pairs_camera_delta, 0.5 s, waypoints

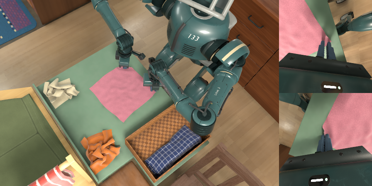R -74 -139 1382, -5 42 91, -8 90 -42, 2. L 70 -21 1317, -4 41 91, 100 2 3, 9. Base. Camera 1212, 4 -42 -91

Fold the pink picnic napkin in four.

R: position x=-1 y=+1 z=+3 grip=-2 | L: position x=+7 y=-1 z=-2 grip=+19
